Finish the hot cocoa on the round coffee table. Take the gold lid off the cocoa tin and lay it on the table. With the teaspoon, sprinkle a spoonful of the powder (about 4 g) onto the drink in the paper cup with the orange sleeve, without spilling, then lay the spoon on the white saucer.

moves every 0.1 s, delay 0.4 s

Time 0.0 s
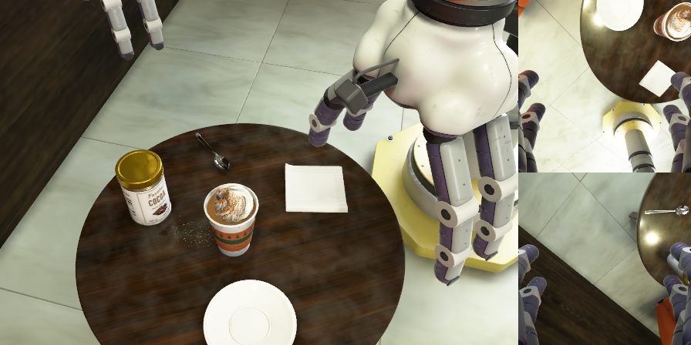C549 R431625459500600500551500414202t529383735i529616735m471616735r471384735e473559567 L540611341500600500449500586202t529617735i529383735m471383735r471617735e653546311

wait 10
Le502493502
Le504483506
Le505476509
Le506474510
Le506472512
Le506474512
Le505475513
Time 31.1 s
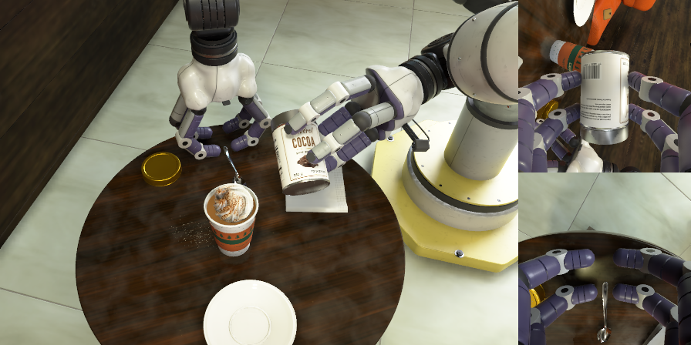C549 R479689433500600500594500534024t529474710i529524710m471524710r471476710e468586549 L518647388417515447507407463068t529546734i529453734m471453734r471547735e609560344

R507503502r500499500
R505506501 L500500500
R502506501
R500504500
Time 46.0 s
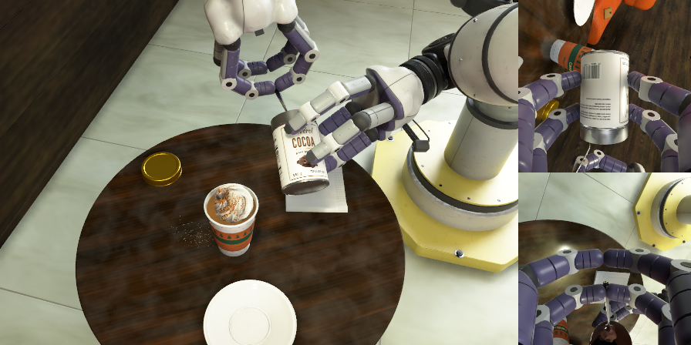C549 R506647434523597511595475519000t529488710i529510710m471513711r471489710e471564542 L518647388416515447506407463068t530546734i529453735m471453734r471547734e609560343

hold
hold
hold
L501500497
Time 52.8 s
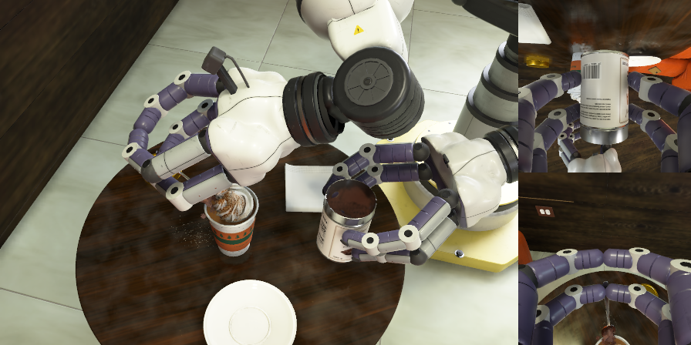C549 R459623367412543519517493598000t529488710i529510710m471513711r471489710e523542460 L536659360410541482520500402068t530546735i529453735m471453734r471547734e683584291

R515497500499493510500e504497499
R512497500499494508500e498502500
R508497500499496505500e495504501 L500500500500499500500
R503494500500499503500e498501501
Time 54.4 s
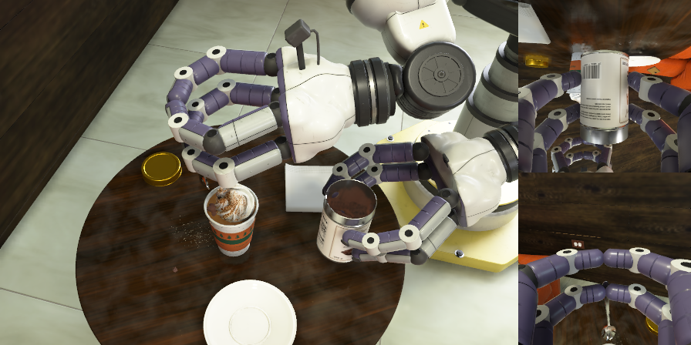C549 R470610366402518498498499600000t529488710i529510710m471513711r471489710e526532464 L536659360411541481521500402068t530546735i529453735m471453734r471547734e682584291

R504502505496511474500 L499500501
R505502505494513472500 L497500504
R507505502493515473500i500498499e487511504 L492501511500499500500
R509506499491518476500i500497499 L485501519500498500500
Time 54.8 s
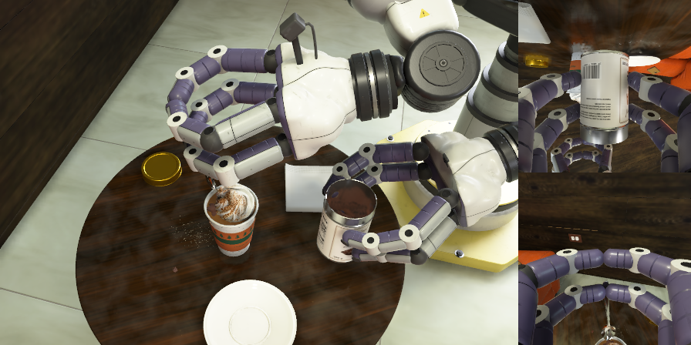C549 R471611366404527502502502600000t529488710i529510710m471513711r471489710e524532465 L536659360411541481521500402068t530546735i529453735m471453734r471547734e682584291

R512507494489523480500 L477500529500497500500e449503515
R513509491489527484500 L472500536500496500500e437503522
R515511489489529486500i500498499 L470501540500496500500e433505528
R516511489489530487500 L469501542500496500500e434510533
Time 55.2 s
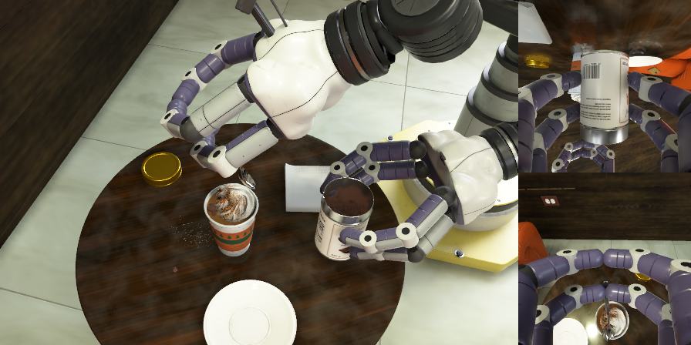C549 R475614369423562515522504597000t529488710i529510710m471513711r471489710e517535469 L535659362411541481521500402068t530546735i529453735m471453734r471547734e679585292

R516510489489530488500 L469501542500496500500e439509534
R517510488488530489500 L467500542500496501500e441511538
R518514488488530491500 L465501538500495501500e445510540
R521516487489531492500 L462500533500494501500e449509542
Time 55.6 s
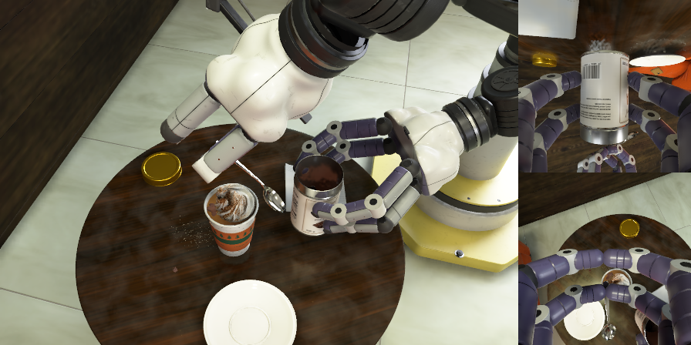C549 R482618366452583528559508580000t529488710i529510710m471513711r471489710e520546460 L523660376412541476526500403068t530546735i529453735m471453734r471547734e655587300

R525519484490533495500 L458499526500492500500e452509544
R527523481492535498500 L454500519500491500500e457510543
R531525479492536500500 L450499515500490501500e460510545
R532526478492536501500i500499499 L449497512500489501500e463509546
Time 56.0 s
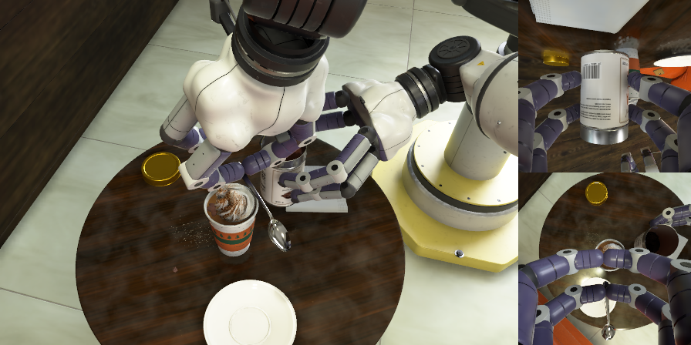C549 R490623361481594529590505544000t529488710i529510710m471513711r471489710e524555453 L510660392414541470533500406068t530546735i529453735m471453734r471547734e630591316

R532526479493536501500 L450498508500490501500e469508543
R532529478493536500500 L452500502500491501500e474509540
R527532481493534500500 L456501494500492501500e481508532
R522535484494532500500 L459501489500494501500e486507525
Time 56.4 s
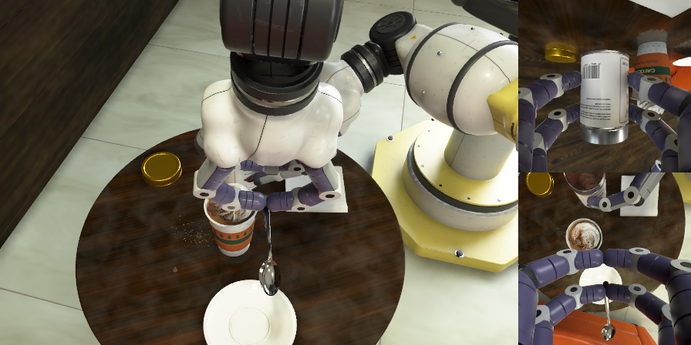C549 R503632353499597523600503493000t529488710i529510710m471513711r471489710e525562450 L491660401419541458546500411068t530546735i529453735m471453734r471547734e610595335

R515540487495530500500t500501500 L462504484500495501500e490507520
R511544490496528500500 L463505481500495502500e491507519
R508545492497526500500 L467506481500496502500
R507542493498524499500 L473508483500498502500
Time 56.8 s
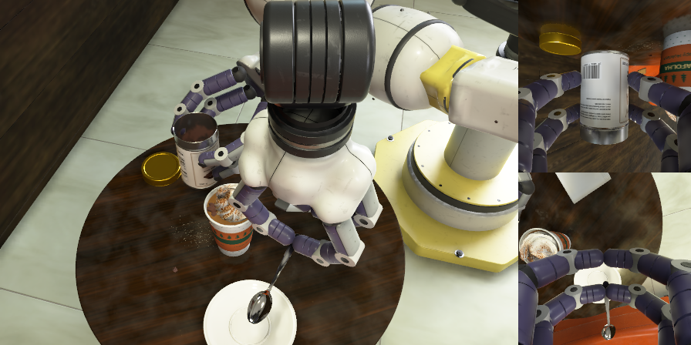C549 R516644344506599514582503443000t529488710i529510710m471513711r471489710e523566450 L471660401427542445560499420068t530546735i529453735m471453734r471547734e598598353

R506534494498519500500 L479510485
R504524496498514500500e493507505 L484512488500501501500
R503514497498508500500 L489513489
R500506499 L493511492
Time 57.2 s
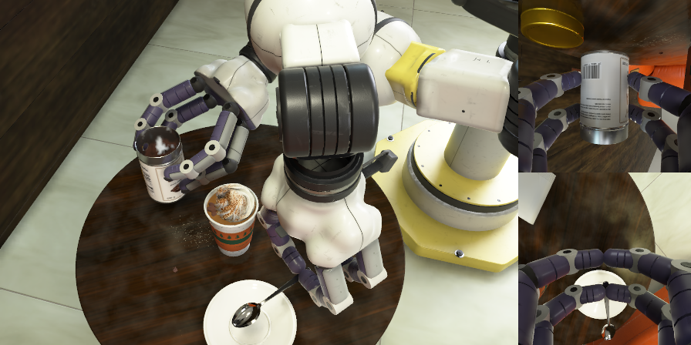C549 R521662340508599508551502414000t529488710i529510710m471513711r471489710e520574451 L455663394433542438568499426068t530546735i529453735m471453734r471547734e592602364

R500502500499500500500 L497510496
L499508497
R500499500 L500505498
L500503498
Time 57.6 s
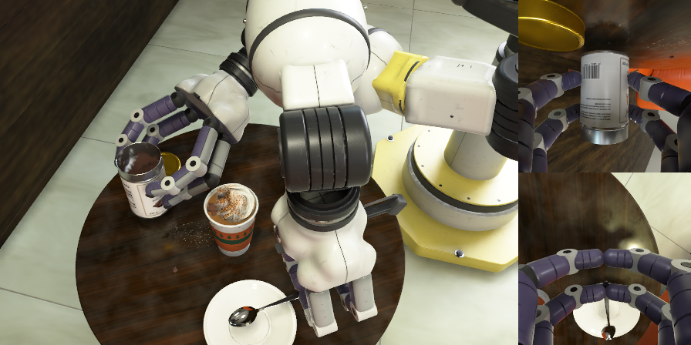C549 R524673337510599505530501405000t529488710i529510710m471513711r471489710e519579451 L448668389434541437569500428068t530546735i529453735m471453734r471547734e591605368

hold
hold
Ri500498499
Rt500502499i500497499 L500500500
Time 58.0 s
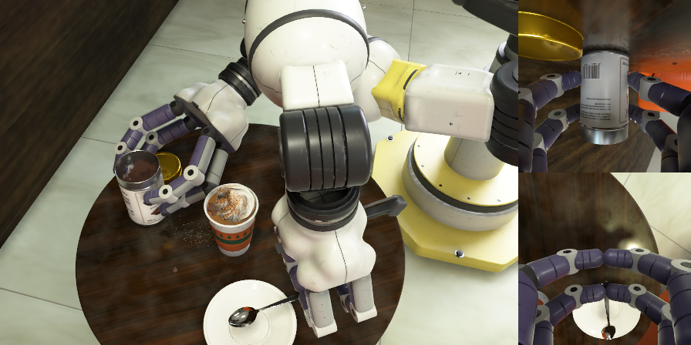C549 R524673337510599504530501405000t529488710i529510710m471513711r471489710e518579452 L447671388433541438568500427068t530546735i529453735m471453734r471547734e592608368

hold
hold
Rt500501499i500498499
R500501500
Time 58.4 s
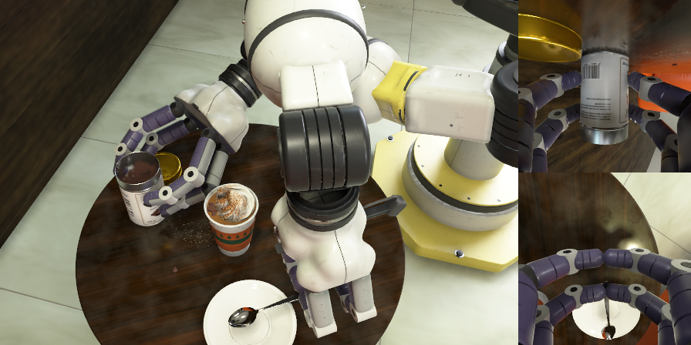C549 R524673337510599504530500405000t529488710i529510710m471513711r471489710e518579452 L447672388433541438568500427068t530546735i529453735m471453734r471547734e592608368

R499505500
R498509500
R498514499 L500501500
R498517499 Lt500491498i500514497m500513497r500487497
R498515499 Lt500497499i500505499m500505499r500495499
R499511500 L500501500t500501500i500499500m500499500r500501500
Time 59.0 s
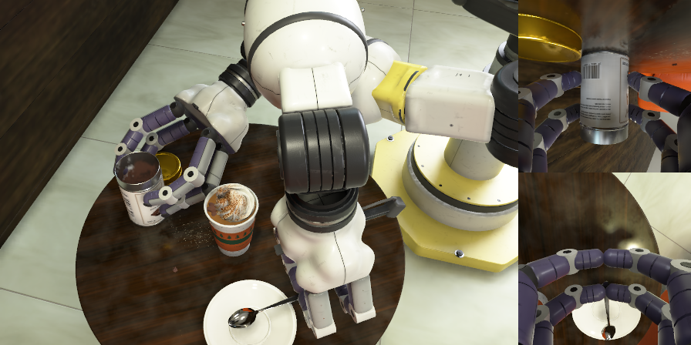C549 R523675337510599504530501405000t529488710i529510710m471513711r471489710e518579452 L447672388433541438568500427068t530546735i529453735m471453734r471547734e592608368

R500508500 Lt500503500i500497500m500497500r500503500
R500506500 Lt500505500i500495500m500495500r500505500
R500504500 Lt500516500i500485500m500485500r500515500
R500501500i500499499r500501499 Lt500513500i500487500m500487500r500513500
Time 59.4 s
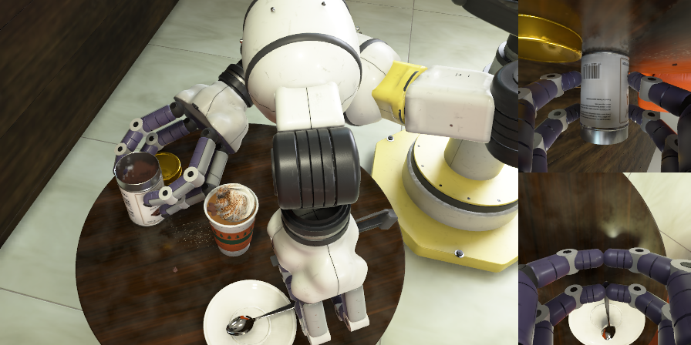C549 R522681337510599504530501405000t529488710i529510710m471513711r471489710e518584451 L447672388433541438568500427069t530547734i529452735m471452734r471548734e592608368

Rt500497500i500503500m500502499r500497500 Li500491500m500491500r500509500
Rt500489501i500512501m500509500r500489501 Lt500501500i500498500m500498500r500502500
Rt500485502i500517501m500514500r500485501
Rt500488501m500513501r500487501
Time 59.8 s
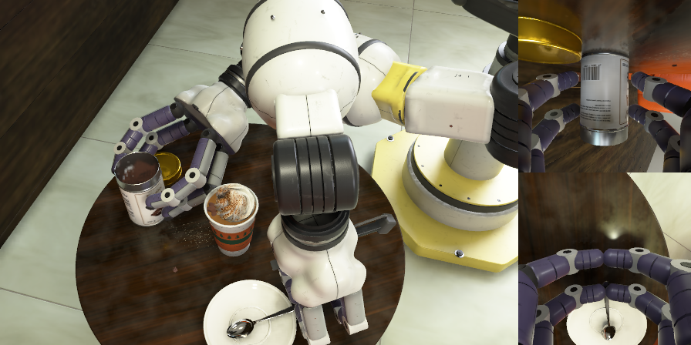C549 R523683337510599504530501405000t529488710i529510710m471513711r471489710e518585451 L447672388433541438568500427089t530558735i529443735m471443734r471557734e592608368

Ri500508500m500508500r500492500
Rt500499499m500503500
hold
hold
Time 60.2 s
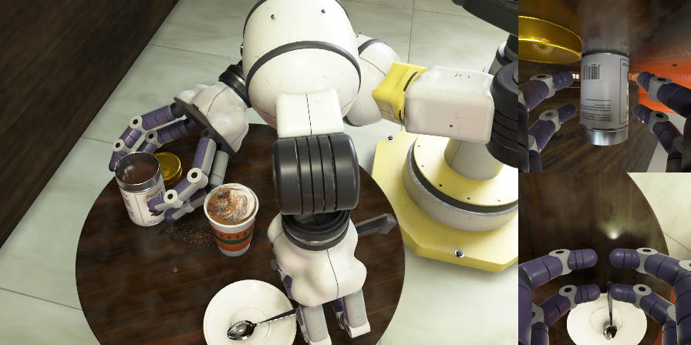C549 R522683337510599504530500405021t529475711i529523711m471523711r471478711e518585451 L447672388433541438568500427098t530562735i529438735m471438734r471562734e592608368

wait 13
R500501500 L504499503t500503500i500497500m500497500r500503500
R501501500 L508498507e500495498
R502502499e502497499 L512496512
Rt500495500i500505500m500505500r500495500e502497499 L515495514
R502501498t500494500i500506500m500506500r500494500 L517493516
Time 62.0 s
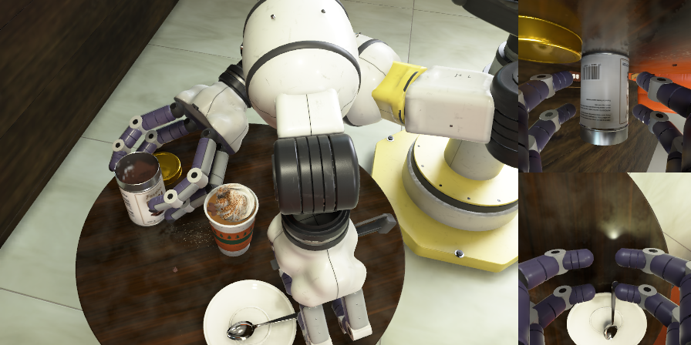C549 R522683337510599504530500405029t529473710i529527710m471528711r471473711e518585451 L447672388433541438568500427098t530562735i529438735m471438734r471562734e592608368

R503502498 L517492516
R504502498 L519484519499501500500
R504500498t500497500i500503500m500503500r500497500 L522475521499503500500
R505500499 L524469522500504499500e503479490
